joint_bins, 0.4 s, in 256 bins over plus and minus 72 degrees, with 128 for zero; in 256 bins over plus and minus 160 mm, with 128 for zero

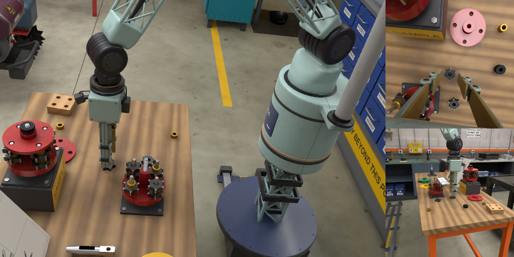R joints -26 45 103 1 32 28, 722 342 57, -1 0 -100, -5 -100 0, 56. Torso joints 164. Camera 615 1255 924, -11 -77 -63, -99 4 13

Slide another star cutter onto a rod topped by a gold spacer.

128 128 128 128 128 128 81 128
